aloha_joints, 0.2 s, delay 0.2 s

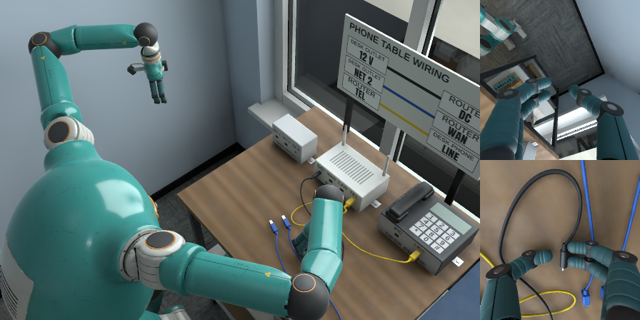R joints 100 90 -79 108 100 -78 -118, 471 -336 1, -8 4 -100, -92 37 9, 20, tips 0 -19 129, 12 18 130, -12 18 130. L joints 137 103 -100 115 -72 89 94, 438 365 134, 0 -1 -100, 56 83 -1, 28, tips 0 23 146, 12 -22 147, -12 -22 146. Torso joints 363. Base. Camera -48 -783 1175, 37 54 -76, 78 -62 -7
[2.397, 1.801, -1.749, 2.002, -1.256, 1.546, 1.632, 0.22, 0.000, 0.023, 0.146, 0.012, -0.022, 0.147, -0.012, -0.022, 0.146, 1.751, 1.570, -1.379, 1.878, 1.747, -1.366, -2.065, 0.16, 0.000, -0.019, 0.129, 0.012, 0.018, 0.130, -0.012, 0.018, 0.130, 0.363, 0.000, 0.000, 0.000]

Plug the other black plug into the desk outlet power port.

[2.397, 1.800, -1.749, 2.001, -1.256, 1.546, 1.633, 0.22, 0.000, 0.024, 0.146, 0.012, -0.022, 0.146, -0.012, -0.022, 0.146, 1.738, 1.603, -1.379, 1.966, 1.647, -1.303, -1.986, 0.17, 0.000, -0.019, 0.130, 0.012, 0.018, 0.130, -0.012, 0.018, 0.131, 0.363, 0.000, 0.000, 0.000]
